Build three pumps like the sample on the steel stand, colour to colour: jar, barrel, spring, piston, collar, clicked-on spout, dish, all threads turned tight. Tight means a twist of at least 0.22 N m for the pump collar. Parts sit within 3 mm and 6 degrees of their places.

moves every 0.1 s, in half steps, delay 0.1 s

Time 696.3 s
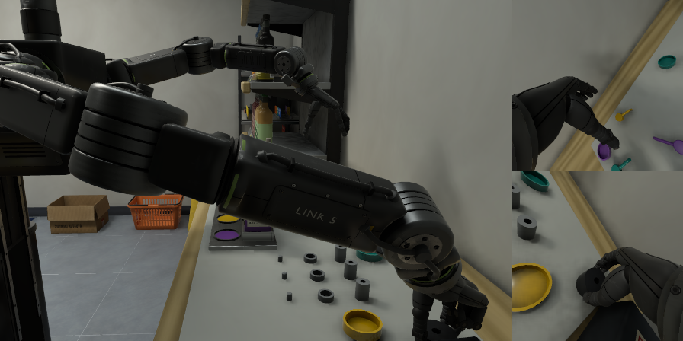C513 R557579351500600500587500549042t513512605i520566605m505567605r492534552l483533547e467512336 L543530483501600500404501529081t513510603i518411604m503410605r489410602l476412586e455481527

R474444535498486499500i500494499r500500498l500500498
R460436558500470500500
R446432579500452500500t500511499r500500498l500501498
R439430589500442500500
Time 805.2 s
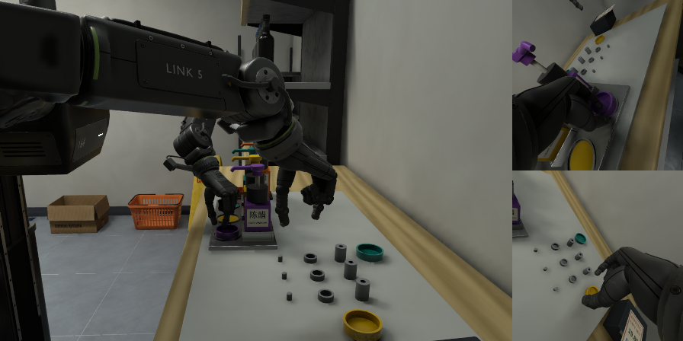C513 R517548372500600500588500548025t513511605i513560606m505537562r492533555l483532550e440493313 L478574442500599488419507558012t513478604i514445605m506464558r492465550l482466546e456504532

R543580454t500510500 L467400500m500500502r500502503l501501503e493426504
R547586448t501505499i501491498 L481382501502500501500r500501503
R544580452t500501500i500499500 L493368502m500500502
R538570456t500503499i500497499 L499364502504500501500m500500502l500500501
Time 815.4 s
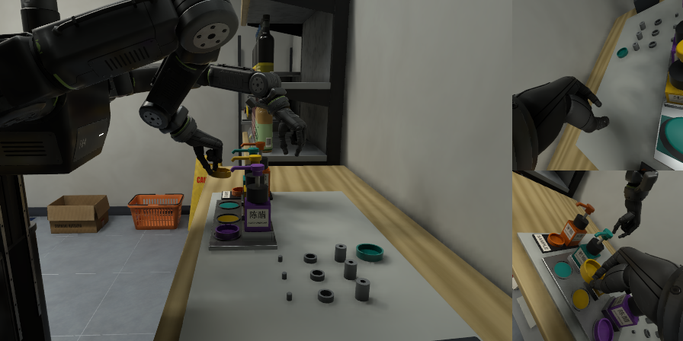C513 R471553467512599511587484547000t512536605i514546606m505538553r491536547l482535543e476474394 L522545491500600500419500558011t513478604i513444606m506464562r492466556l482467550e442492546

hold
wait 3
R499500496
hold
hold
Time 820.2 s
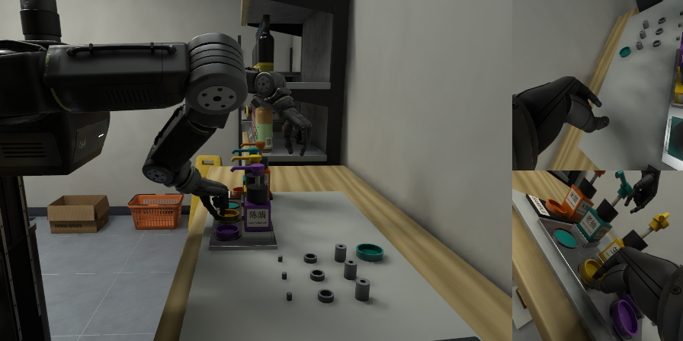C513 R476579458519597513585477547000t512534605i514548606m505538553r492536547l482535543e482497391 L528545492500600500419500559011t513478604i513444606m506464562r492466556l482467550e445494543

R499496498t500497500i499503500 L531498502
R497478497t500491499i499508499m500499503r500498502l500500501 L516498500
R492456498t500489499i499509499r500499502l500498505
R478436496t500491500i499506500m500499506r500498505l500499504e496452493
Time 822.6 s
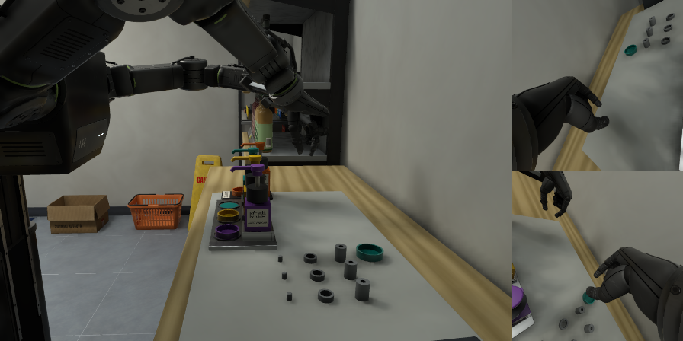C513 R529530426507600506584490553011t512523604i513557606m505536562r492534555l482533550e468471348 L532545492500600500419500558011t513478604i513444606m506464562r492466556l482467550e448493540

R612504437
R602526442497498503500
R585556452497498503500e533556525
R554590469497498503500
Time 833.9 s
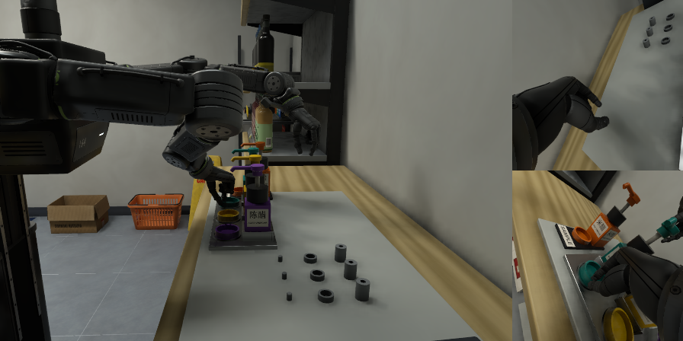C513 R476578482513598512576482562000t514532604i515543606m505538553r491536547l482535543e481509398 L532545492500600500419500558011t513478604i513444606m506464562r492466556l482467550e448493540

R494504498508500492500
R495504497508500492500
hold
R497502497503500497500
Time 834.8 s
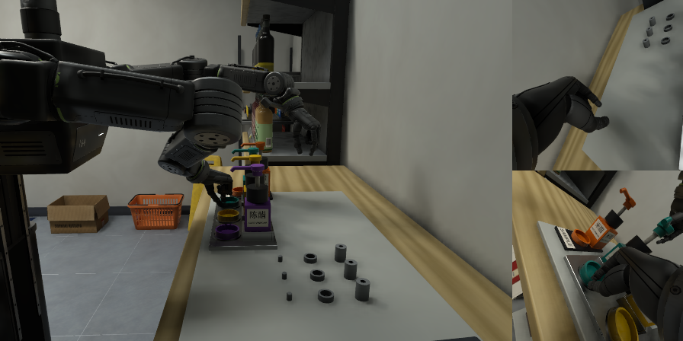C513 R476579483518597517575475561000t514533604i515543606m505538553r491536547l482535543e480512398 L532545492500600500419500558011t513478604i513444606m506464562r492466556l482467550e448493540

Rt500499500i500501500
Rt500498500i500501500
Rt500497500i500502500
R499498498t500496500i500502500
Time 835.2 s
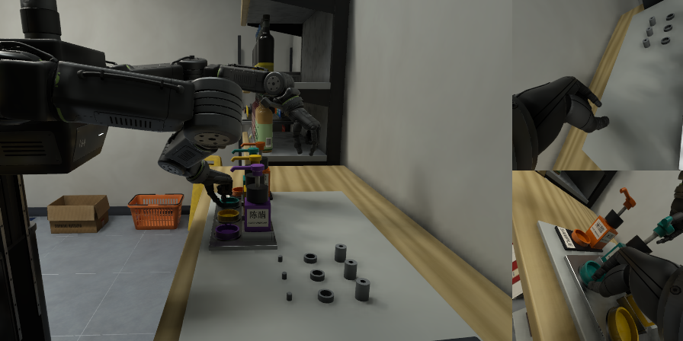C513 R476579483518597517575475561000t514532604i515545606m505538553r491536547l482535543e480512398 L532545492500600500419500558011t513478604i513444606m506464562r492466556l482467550e448493540

R497480497t500489500i499511499m500499504r500500501l500499503
R492456498t499491500i498510499m500498506r500498505e505466495
R478434496t499495500m500499506r500499504l501498505e503454503
R464420497m500500503l500500503e503446505
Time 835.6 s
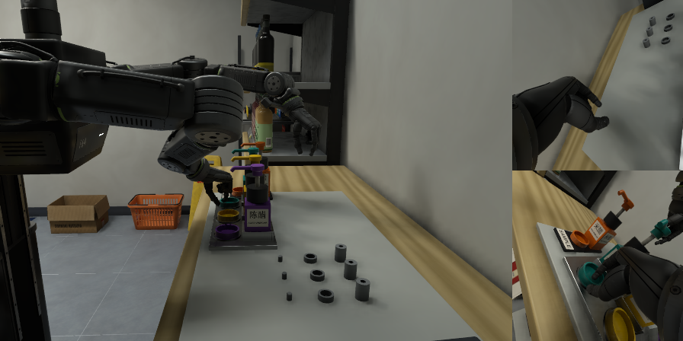C513 R475575482518597517575475561010t514523604i514554605m505537557r491535550l481534545e481508398 L532545492500600500419500558011t513478604i513444606m506464562r492466556l482467550e448493540

R468400498498506501500m500500502r500500502l500500502e499430510 Le503500497
R480382499497512503500m500500502l500500501e495416511
R492370498497520505500r500500502l500500501e492408508
R499366498497524505500m500500502l500500501e483392510
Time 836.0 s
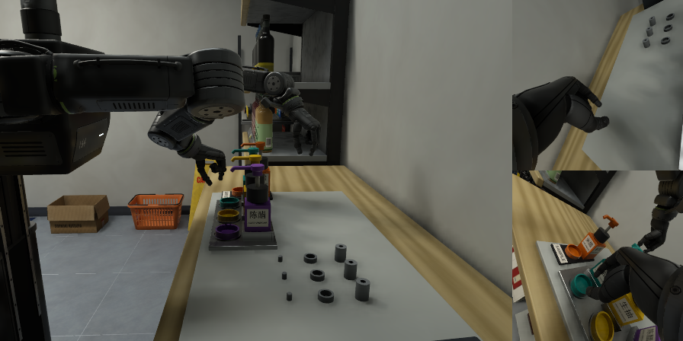C513 R471557482518597516578476558011t513523604i513556605m505536560r491534553l481534548e480494399 L532545493500600500419500558011t513478604i513444606m506464562r492466556l482467550e448493540

R506368491495528505500m500500502r500500502l501500501e474378505
R519372482494528507500l501500501e462364494
R542392466494528507500e456364472
R569414450496528507500e455378453
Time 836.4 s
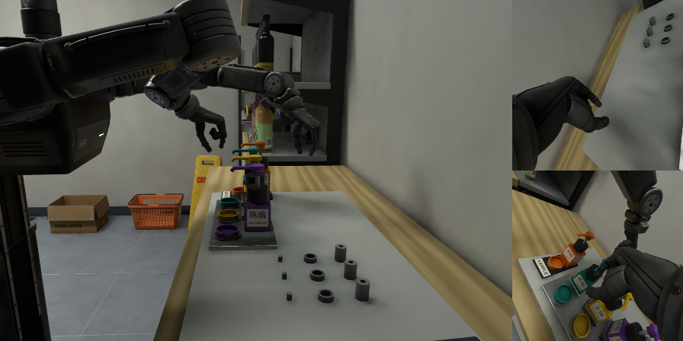C513 R473535481516598510587481545011t513523604i513556605m505536562r491534554l482534549e475472398 L532545493500600500419500558011t513478604i513444606m506464562r492466556l482467550e448493540

R590446435498528508500r500499501l500499501e456400447
R602470428498528508500e469434446
R607486423498528508500e487472447
R609494423498530508500e504500447
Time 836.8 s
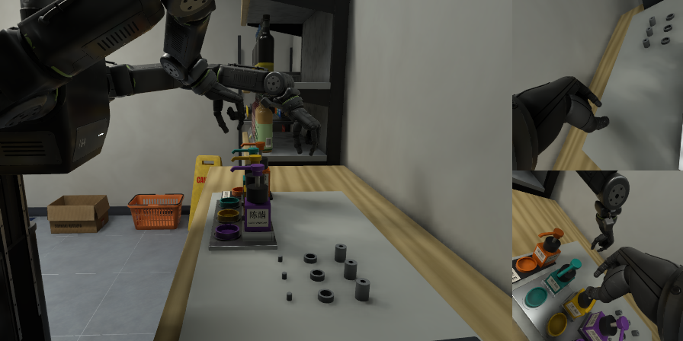C513 R489526470513599506594486530011t513523604i513556605m505536562r491534555l482533550e469459388 L532545492500600500419500558011t513478604i513444606m506464562r492466556l482467550e448493540

R612498422496530507500e511516449
R610500422496528507500e514522456
R610500422498528506500e515524460
R608500421498528506500e513524466
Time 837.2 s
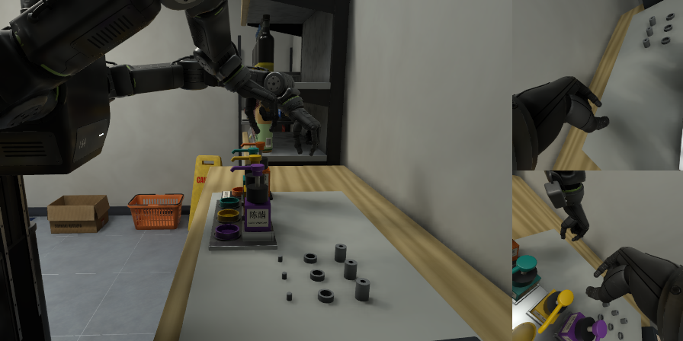C513 R508526457508600502599491514011t513523604i513556605m505536562r491533556l482533550e471461380 L532545492500600500419500558011t513478604i513444606m506464562r492466556l482467550e448493540

R608500421498528506500e515528473
R607502423498528506500e515530481
R597506431500530506500e516530494
R582510441500528506500
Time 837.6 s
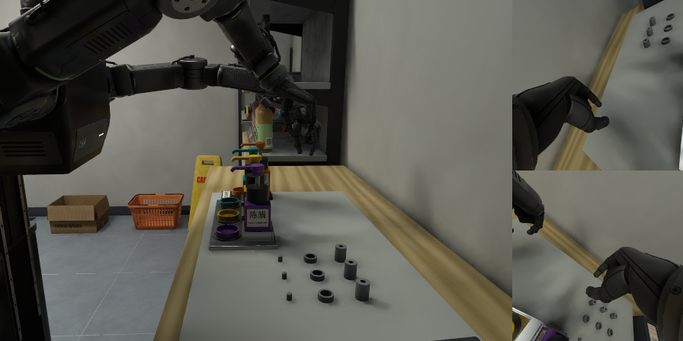C513 R527526444504600501600496497011t513523604i513556605m505536562r491533556l482533550e474466376 L532545492500600500419500558011t513478604i513444606m506464562r492466556l482467550e448493540

R559516458500524506500
R537520470499520504500
R517516484
R506508493500506500500
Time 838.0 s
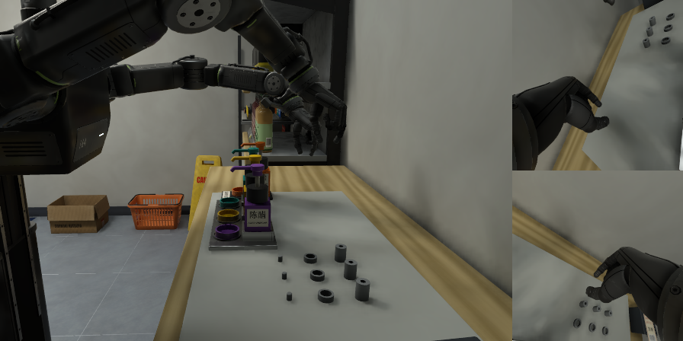C513 R538529437500600501599500483011t513523604i513556605m505536562r491533556l482533550e476470377 L532545492500600500419500558011t513478604i513444606m506464562r492466556l482467550e448493540

hold
hold
hold
hold
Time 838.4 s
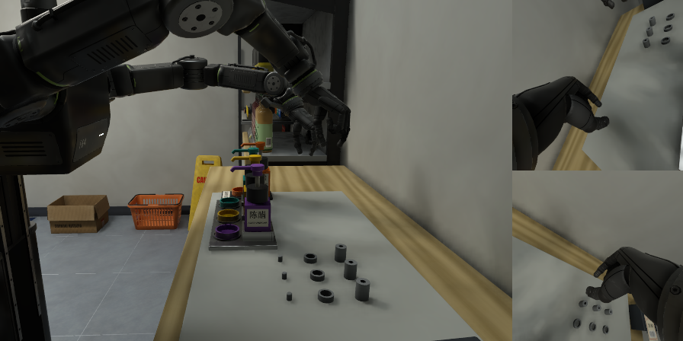C513 R538530437500600501598500482011t513523604i513556605m505536562r491533556l482533550e476470377 L532545492500600500419500558011t513478604i513444606m506464562r492466556l482467550e448493540

hold
R496498499
hold
hold
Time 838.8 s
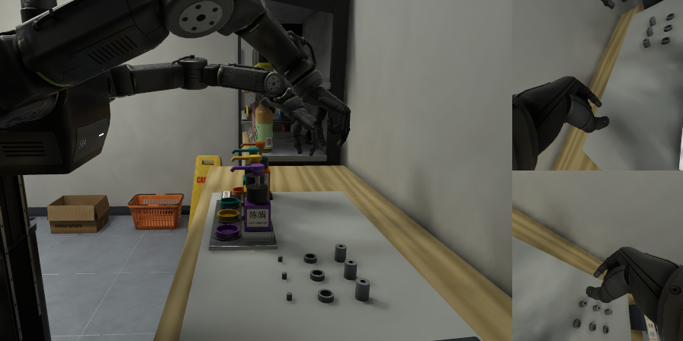C513 R538530437500600501598500482011t513523604i513556605m505536562r491533556l482533550e476470377 L532545492500600500419500558011t513478604i513444606m506464562r492466556l482467550e448493540

hold
hold
hold
hold
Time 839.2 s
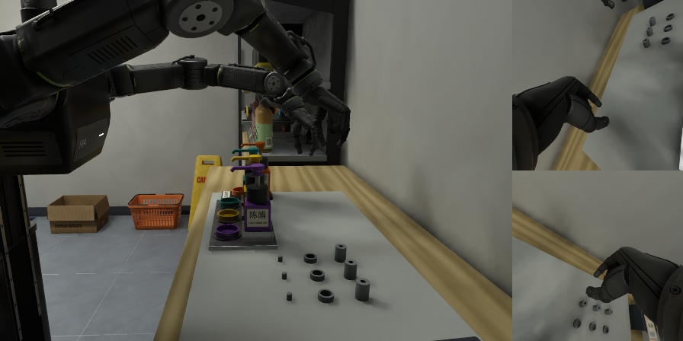C513 R538530437500600501598500482011t513523604i513556605m505536562r491533556l482533550e476470377 L532545492500600500419500558011t513478604i513444606m506464562r492466556l482467550e448493540

done
